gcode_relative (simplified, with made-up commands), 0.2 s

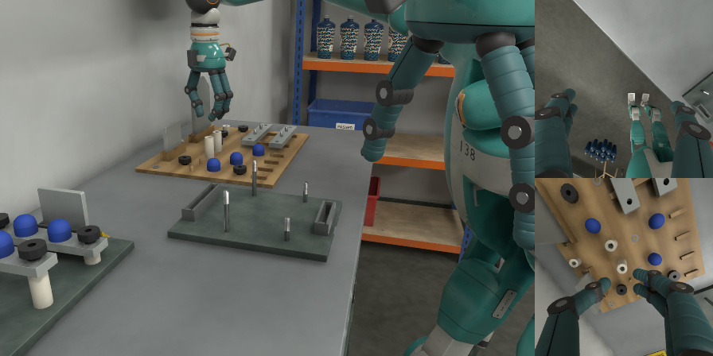R 450 -474 963, -2 0 -100, -46 89 1, 30, tips 0 -27 145, 12 20 147, -12 20 147. L 508 232 1075, 0 0 -100, 0 -100 0, 126, tips 0 75 145, 12 -74 147, -12 -74 147. Base. Camera 736 435 1180, -40 -84 -36, -91 42 2

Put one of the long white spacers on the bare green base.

T1 G91 G1 X1.0 Y-4.1 Z-13.0 A0.0 B0.0 C0.0 S21.3
T1 M100 (thumb) 0.0 2.8 -0.1
T1 M100 (index) 0.0 1.2 0.0
T1 M100 (middle) 0.0 1.2 0.0
